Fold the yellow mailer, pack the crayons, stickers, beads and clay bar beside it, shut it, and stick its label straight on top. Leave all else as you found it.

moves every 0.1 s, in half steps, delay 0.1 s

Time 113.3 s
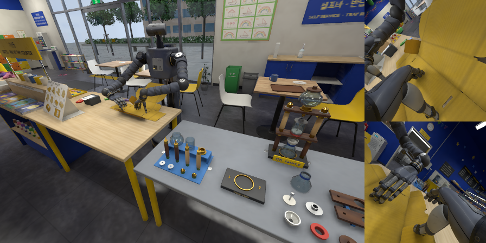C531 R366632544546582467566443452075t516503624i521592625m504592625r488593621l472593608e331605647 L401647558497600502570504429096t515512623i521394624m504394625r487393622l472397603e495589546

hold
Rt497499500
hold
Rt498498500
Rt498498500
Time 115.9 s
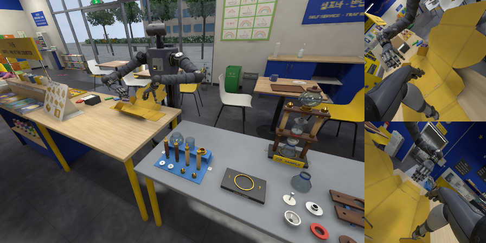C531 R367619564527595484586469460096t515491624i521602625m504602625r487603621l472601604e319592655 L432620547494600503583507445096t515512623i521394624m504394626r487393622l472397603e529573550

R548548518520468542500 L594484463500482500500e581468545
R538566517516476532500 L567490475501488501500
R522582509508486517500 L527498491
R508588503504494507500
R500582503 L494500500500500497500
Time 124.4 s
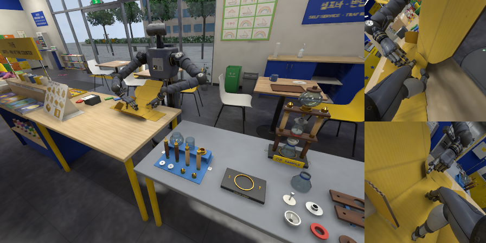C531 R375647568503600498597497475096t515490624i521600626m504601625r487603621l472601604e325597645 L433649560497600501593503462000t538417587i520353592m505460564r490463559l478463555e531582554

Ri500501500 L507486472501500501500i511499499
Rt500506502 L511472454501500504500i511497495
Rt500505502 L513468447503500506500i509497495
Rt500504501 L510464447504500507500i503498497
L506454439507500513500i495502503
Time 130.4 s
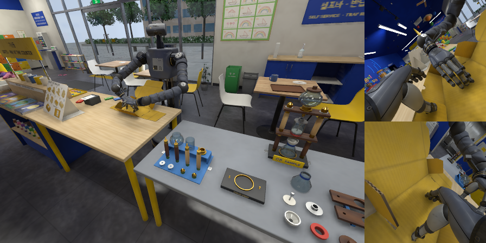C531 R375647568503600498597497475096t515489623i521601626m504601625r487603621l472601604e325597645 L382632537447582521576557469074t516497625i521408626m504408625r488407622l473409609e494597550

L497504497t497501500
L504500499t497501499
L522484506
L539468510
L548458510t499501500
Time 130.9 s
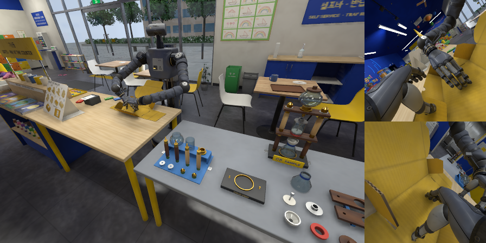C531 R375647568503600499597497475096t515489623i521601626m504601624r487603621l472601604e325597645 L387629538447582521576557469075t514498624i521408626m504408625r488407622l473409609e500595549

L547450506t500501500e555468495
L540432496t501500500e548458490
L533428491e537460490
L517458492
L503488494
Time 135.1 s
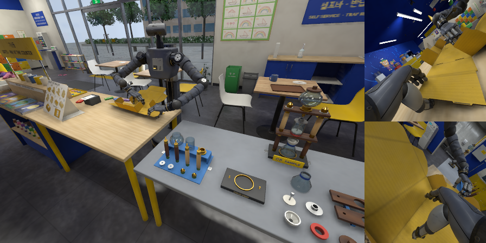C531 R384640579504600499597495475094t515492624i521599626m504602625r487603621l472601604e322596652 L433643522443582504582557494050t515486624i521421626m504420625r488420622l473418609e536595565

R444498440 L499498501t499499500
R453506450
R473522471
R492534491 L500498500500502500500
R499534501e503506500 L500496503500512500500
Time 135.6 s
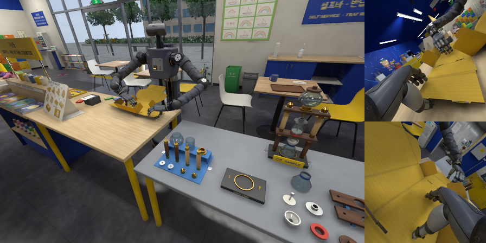C531 R374644568505600499597495476094t515492624i521599626m504602625r487603621l472601604e324596646 L433642522443582504582557494050t515486624i521421626m504420625r488420622l473418609e536595565

R499524501 L498492504500522500500
R500520500 L497490506500526497500
R501522501 L497492506500526497500
L499496501500516497500t501500501e484492483
R494520503
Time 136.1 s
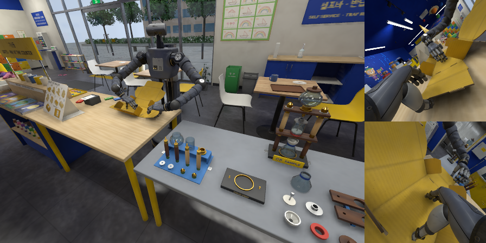C531 R375647568503600499597497475096t515489623i521600626m504603625r487603621l472601604e325597645 L433640524446583515580556477050t514486624i521421626m504420625r488420622l472418609e530594561

R494518503t500503501m500500501
Rt500504501 L497500500500500500500
Ri501504499 L496500501500502500500i500504500m500504500r500504500l500505500
Rt500504501 L494502511500516500500t500499499i500505500m500505500r500505500l500506500
Ri500502500m499499501 L492502521500530500500i500506500m500505500r500505500l500506500
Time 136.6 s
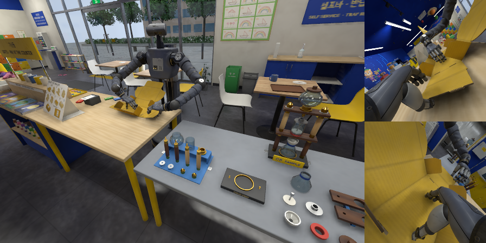C531 R375647568503600499597497475096t515490623i521603625m504603625r487603621l472601604e325597645 L433641525447583518578556473048t515486625i521424626m504424625r488423622l472422609e529594560

Rt500505501 L492498527500530497500i500506500m500505500r500505500l500506500
L496492528499522496500t500499500i500506500m500505500r500505500l500506500
Rt500506501m499498500 L501488527497512494500i500506500m500505500r500505500l500506500
L502486523497504491500t501499500i500506500m500505500r500505500l500505500
L499482520495500489500i500506500m500505500r500505500l500505500
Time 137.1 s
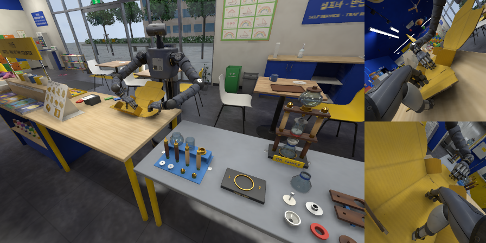C531 R375647568503600499597497476096t515490623i521602625m504603625r487603621l472601604e325597645 L433638533454585525575552459039t514487624i521433626m504432625r488431622l472431609e528593558

L494478517492500486500i500506500m500505500r500505500l500505500
L485478514489500480500i500506500m500505500r500505500l500505500
Rm499497501 L480480511489500477500i500506500m500505500r500505500l500505500
L480488511488508478500i500507500m500505500r500505500l500505500
L481496509489514480500i500507499m500505500r500505500l500505500e475480477
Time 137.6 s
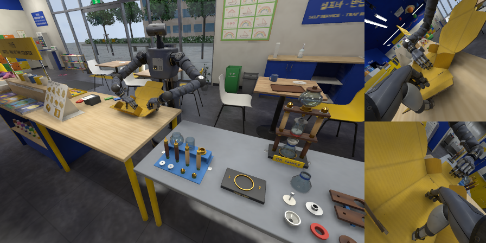C531 R375647568503600499597497476096t515490623i521602625m504603625r487603621l472601604e325597645 L431633536471594516581533452032t515488624i521443626m504440625r488439622l472440609e528586555

L486500505493510487500i500507499m500505500r500505500l500505500
Rm499496501 Lt500498500m500505500r500505500l501505500
L494500500i500502500m500505500r500505500l501504500
Lt500494500m500503500r500506500l500504500
Rt500506501 L494502500499500499500t500485499i500503499m500501499r500507500l500504500
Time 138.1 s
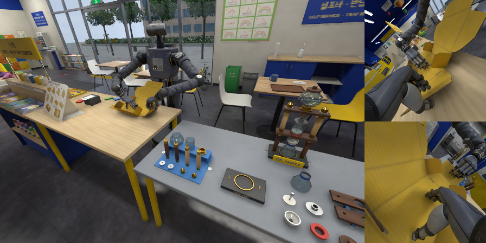C531 R375647568503600499597497476096t515490623i521602625m504603625r487603621l472601604e325597645 L429633537477596514581527448024t515487624i521449625m504447626r488447622l472447609e526584552

Rm500496501 L494502500t501474496i499509496m500503497
L494502500t502467491i498514493m500506496
Rm500495501 L494502500500500497500t502473491i499513493
L496502501t502477492i496517492m501508498r500501500l500502500
Lt502477492i495518491m501507499
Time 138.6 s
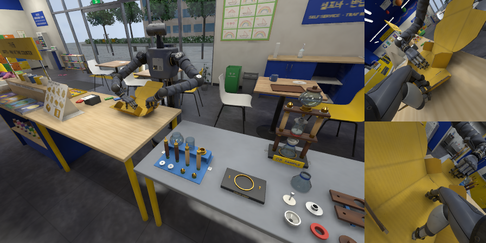C531 R374647568503600499597497476096t515490623i521602625m504604625r487603621l472601604e325597645 L429633538479597514582525448000t516468622i521454624m504453622r488453622l472450609e525584552

Rm499494501 L494502500t503476491i497520490m501507498l500501500
Rt499505501 L494502500499500499500t503473490m500508497
Lt503472489i497518490
Rm499493501
Li497516491m499508496
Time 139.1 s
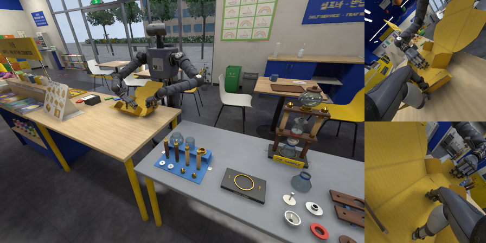C531 R375647568503600499597497476096t515490623i521602625m504603625r487603621l472601604e325597645 L428633538479597513582525448000t516469623i521456624m506455623r488453622l472451609e525584552

hold
L496504498499500496500
L493510501493500487500
L486518505488500481500
L480520508485500478500
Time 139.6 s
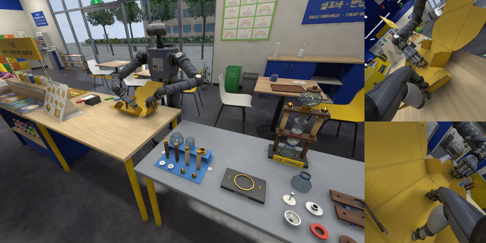C531 R375647568503600499597497476096t515489623i521602625m504603625r487603621l472601604e325597645 L428635538487599508583516447000t515468623i521456623m504456624r488453622l472451609e523583551

Rm500494500 L478520509487500477500
L477518511488500478500
L477518511488500481500
L478518509488500481500m501509494
L480518508488500481500
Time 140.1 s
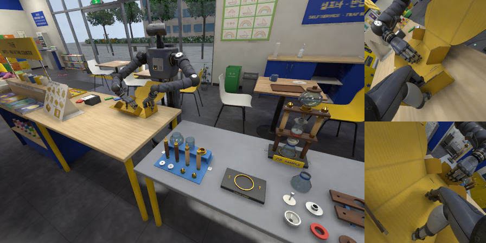C531 R375647568503600499597497475096t515490623i521602625m504601625r487603621l472601604e325597645 L424639540506600496584493446000t515468623i521456624m504456624r488453622l472451609e515582547

Rm501496501 L480516508489500483500
L484514507491502484500
Rm501497501 L494498500499502496500t504474490m501511493
L503478494507500507500e520488501
Rt499506501m500498501 L504462493510498513500
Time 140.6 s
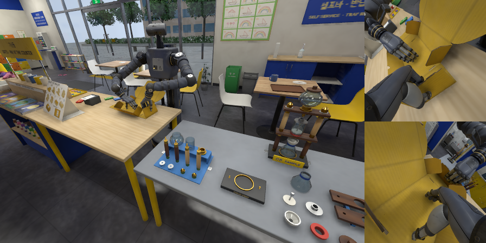C531 R375647568503600499597497475096t515490623i521602625m504601625r487603621l472601604e325597645 L422638541513599492583484446000t516467623i521455624m504455624r488453622l472451609e511580545

L499456499508500514500
L487454504508500512500
Rm500498501 L478456509505500506500
Rm500498501 L466460516499500499500
L457466521495500491500m502512492
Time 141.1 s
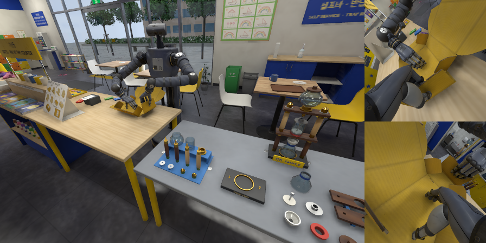C531 R374647568503600499597497475096t515491623i521602625m504601625r487603621l472601604e325597645 L418626544506600496584493446000t516467623i521455624m504455624r488453622l472451609e511577544

Rm500499501 L453474525492500486500
L450482525491500484500
L450490525492500488500e435482487
L460498521495500491500t503475490i497517491m502513491
L502504496501500501500
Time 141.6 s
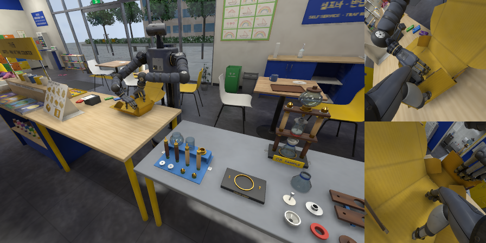C531 R374647568503600499597497475096t515491623i521602625m504602626r487603621l472601604e325597645 L407621551518598488582479447000t516467623i521455624m504455624r488453622l472451609e495573540

Rm500499500 L543510470508500512500
Rm500499500 L563518459514498520500
L563526459516498523500
L558532462515500524500m502514490
L549532468513500523500
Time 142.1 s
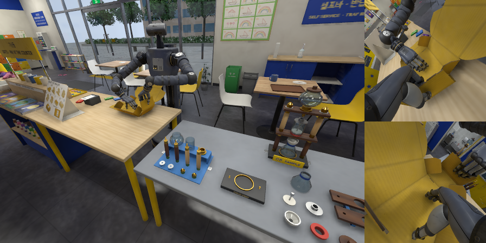C531 R374647568503600499597497475096t515491623i521602625m504602625r487603621l472601604e325597645 L420626542500600499584499446000t516467623i521455624m504456624r488453622l472451609e515578545

L529520478510500513500
L510508490504500504500
hold
Rm500500501 Li498515492m502514490
Lt502481494i498512494m501511492
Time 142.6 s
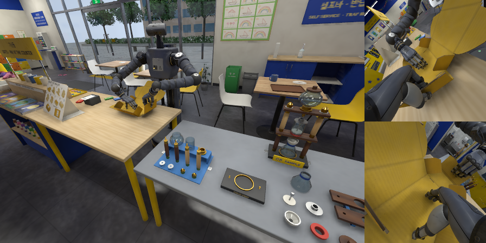C531 R374647568503600499597497475096t515491623i521602625m504602625r487603621l472601604e325597645 L424629540494600504584507446000t516468623i521455624m504456623r488453622l472451609e520580548

Lt501493498i500504498m500504497
Lt500501500i500499500m500499500r500499500l500499500
Rm499500500 L500502497501500501500t500501500i500498501m500498501r500497500l500497500
L502502496t500502500i500497501m501497500r500496500l500496500
Lt500503500i500497501m500496500r500495500l500495500
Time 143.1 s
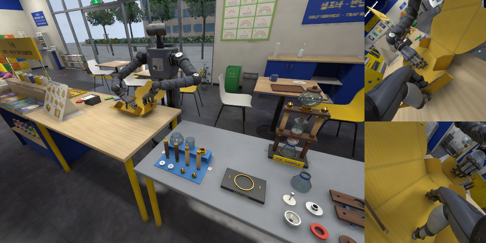C531 R374647568503600499597497475096t515491623i521602625m504602625r487603621l472601604e325597645 L425629540493600504584508446003t516471623i521453625m504453624r488451622l472449609e520580548

Rm500501500 Lt500511500i500481501m500482500r500486500l499486500
L500504497t500516501i500475501m500478502r500476500l499481501
L502500496501500501500t500511501m500484501
L503480494503500503500t500503501i500489500m500488501l500490500
L504458493503500503500t500496500l501493499
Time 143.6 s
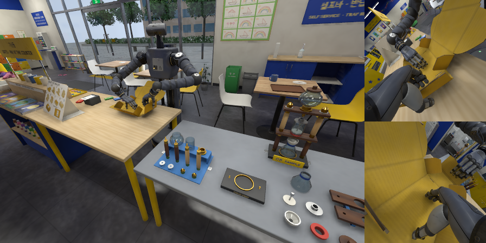C531 R374647568503600499597497475096t515491623i521602625m504602625r487603621l472601604e325597645 L425627540492600505584510446041t515485625i521427626m504430625r488426622l471428610e521580548

L504450493503500503500e510476496
L506450495503500503500
L506450495503500503500
L503452494503500503500
L502472496
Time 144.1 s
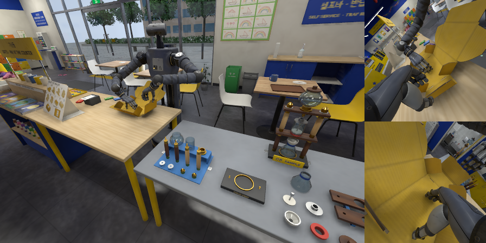C531 R374647568503600499597497475096t515491623i521602625m504602625r487603621l472601604e325597645 L427613539489599507583513446040t515481624i521426626m504426625r488425622l472423609e523575548

L500492497501500501500
hold
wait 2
L497502497
L496504496
L496504493
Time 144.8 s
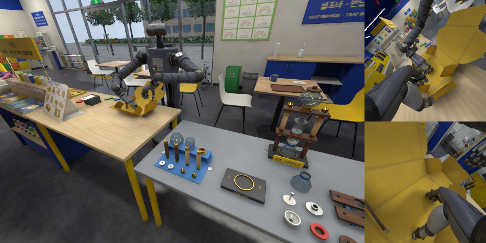C531 R374647568503600499597497475096t515491623i521602625m504602625r487603621l472601604e325597645 L427612538488599507583514446040t515481624i521426626m504426625r488425622l472423609e523574548

Rm500501500
hold
hold
L485502539499496496500t499499500i500501500m500501500r500501500l500501500
L474500580496494490500
Rm499502501 L469498595493494490500t500499500
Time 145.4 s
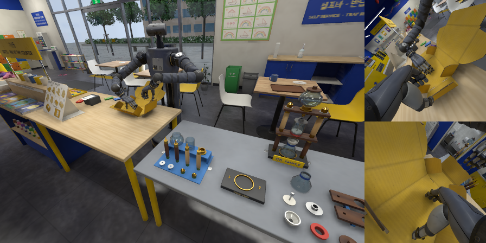C531 R374647568502600499597497475096t515491623i521602625m504602625r487603621l472601604e325596645 L425612544490599506584512448039t515480624i521426626m504426625r488426622l472424609e523574547

L470502591495492491500e486492491
L477516571497494494500
L483528549499496496500
L491540525
L496544507
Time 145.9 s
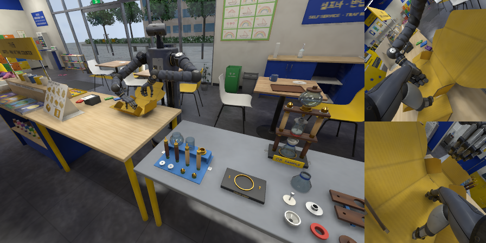C531 R374647568503600499597497475096t515492623i521602625m504602626r487603621l472601604e325597645 L419616564497600502588504452038t515480624i521427626m504427625r488426622l472424609e519576546

L499544499
L500542497
Rm500502500 L499540496
L497538497
L499538499
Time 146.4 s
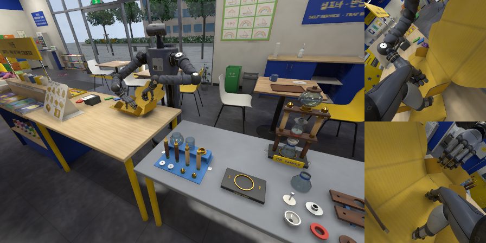C531 R374647568503600499597497475096t515492623i521602625m504602626r487603621l472601604e325597645 L419627564497600502588504452038t515480624i521427626m504427625r488426622l472424609e519580548

L500534497
L500522497
hold
hold
hold
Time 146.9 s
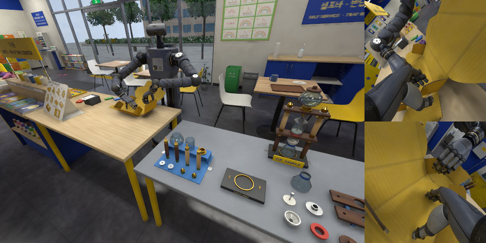C531 R374647568503600499597497475096t515492623i521602625m504602625r487603621l472601604e325597645 L419633564497600502588504452038t515480624i521427626m504427625r488426622l472424609e519582549

hold
hold
hold
Rm499502499 L499500499
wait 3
Rm500500501 Lt500495500i500507500m500505500r500505500l500506500
hold
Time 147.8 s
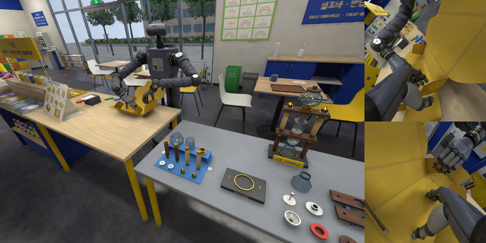C531 R374647568502600499597498475096t515492623i521602625m503604624r487603621l472601604e325597645 L419633564497600502588504452035t515479624i521428626m504428625r488427622l472426609e519582549

Lt500496500i500507499m500505500r500505500l500506500
Lt500496500i500507499m500505500r500505500l501505500
Lt500496500i500506500m500505500r500505500l501505500
Rm501500501 L497500497t500496500m500506500r500506500l500505500
Rm501499501 Lt500496500i500505500m500506500r500506500l500505500
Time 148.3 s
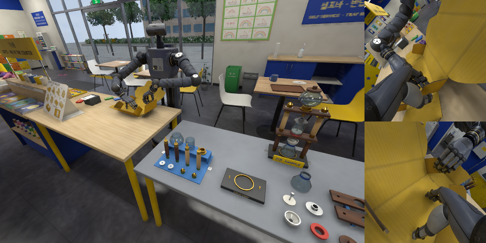C531 R374647568502600499597497475096t515491623i521602625m504603625r487603621l472601604e325597645 L419633564497600502588504452019t515472624i521439626m504437626r488436622l473435609e519582548

Lt500496500i500506500m500506500r500506500l500505500
Lt500495500i500506500m500506500r500506500l500505500
Lt500495500i500506500m500506500r500506500l500505500
R500520503m500499500 Lt500495500i500505500m500506500r500506500l500505500
Lt500495500m500505500r500505500l500505500
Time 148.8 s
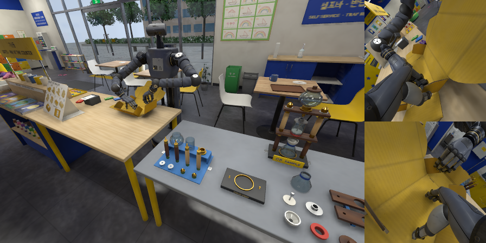C531 R374647568503600499597497475096t515491623i521602625m504603625r487603621l472601604e325597645 L419633564497600502588504452003t516465625i522447626m504447626r488446622l472443609e519582548

Lt500495500l500504500
Lt500495498i499505498m500501499r500506499l500506500
Lt501488495i499509496m500503497
Rm500498500 Lt502481492i499512495m501505497r500503500
Rm500498501 Lt502480492r500502499
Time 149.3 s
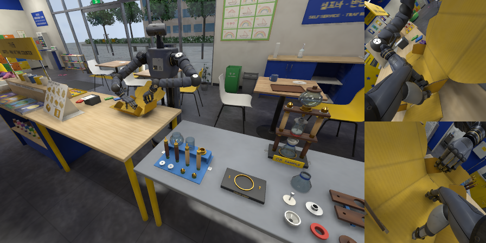C531 R374647568502600499597497475096t515491623i521602625m504603625r487603621l472601604e325597645 L419633564497600502588504452000t516463624i522449625m504450625r487451622l472451609e519582548

Lr501503498
Li497512495
L497502497
Lr500502499
hold
Rm501498500 L496500498
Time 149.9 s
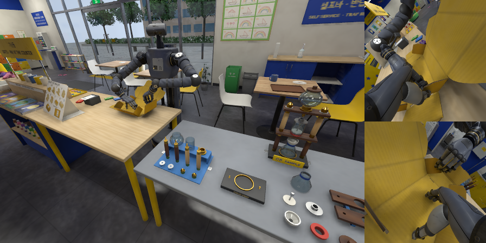C531 R374647568503600499597497475096t515491623i521602625m504603625r487603621l472601604e325597645 L419633564497600502588504452000t515463624i519450625m505450625r487451622l472451609e519582548

hold
hold
Rm500497501
Rt498505501 L496502498
Lr501504498
L493502493
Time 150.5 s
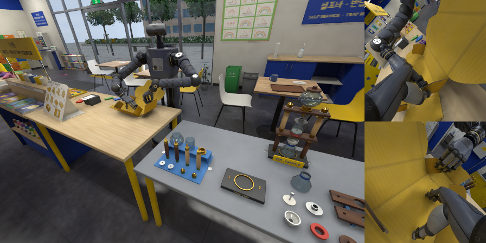C531 R374647568503600499597497475096t515491623i521602625m504603625r487603621l472601604e325597645 L419633564497600502587504452000t515463624i519450625m505450625r487451622l472451609e519583548

L485504487
L479508481
Rm501498501 L481510477
L484514477
L487516477
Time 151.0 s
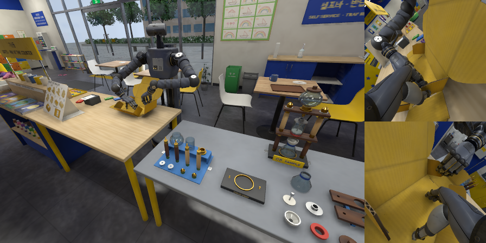C531 R375647568503600499597497475096t515490623i521602625m504602625r487603621l472601604e325597645 L415634560497600502587504452000t515462624i519450625m505449625r488453621l472451609e514584547

L488518478r500501500
L488520478e487498495
L489520483e489500497
L492520486
Rm501499500 L493520490
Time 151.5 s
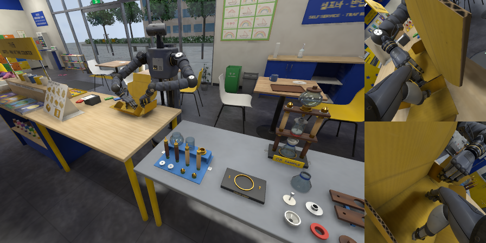C531 R374647568503600499597497475096t515490623i521602625m504602626r487603621l472601604e325597645 L412638555497600502588504452000t515462624i519450625m505449625r488454621l472451609e511585547

L495520491
L496518493
hold
hold
hold
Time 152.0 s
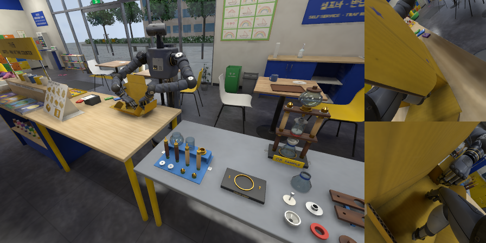C531 R374647568503600499597497475096t515490623i521602625m504602625r487603621l472601604e325597645 L411641554496600502588504452000t515462624i519450625m505449625r488454621l472451609e510586547

R494476508
R490432512502500496500
R486402511499502496500t500500501m500501500
R483400514499502496500t501497500m499501500
R465410519497508491500t501497500
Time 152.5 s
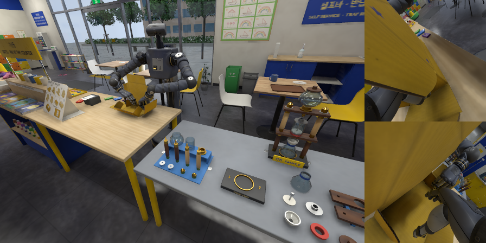C531 R372629571505600498596495474094t514493624i521602625m504602625r487603621l472601604e320590648 L411641554497600502588504452000t515462624i519450625m505449625r488454621l472451609e511586547

R443426524496514487500t501498500
R421444530495518483500e470470573 Lt501482493
R410458533492520480500e475474581
R407466533491520478500e482478583
R406470534491520478500e488478577
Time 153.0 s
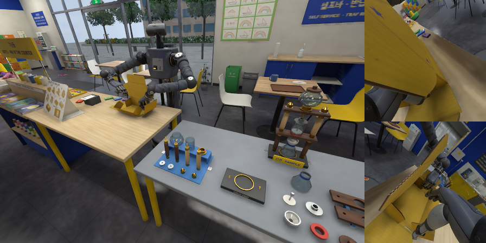C531 R351613579520597489588477459096t515491624i521602625m504602625r487603621l472601604e313583668 L411641554497600502588504452000t515462624i519450625m505449626r488454621l472451609e511586547

R404472532492522477500e492478571
R413474530492520480500
R446484518495512489500
R483496505499504496500
hold
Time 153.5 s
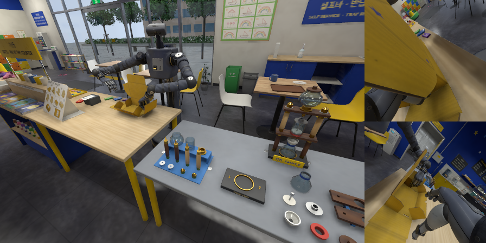C531 R334607585532593479578462450096t515491624i521602625m504602625r487603621l472601604e312579680 L411641554497600502588504452000t515462624i519450625m505449626r488454621l472451609e511586547

hold
hold
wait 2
R500502497 Lm500506497
hold
hold
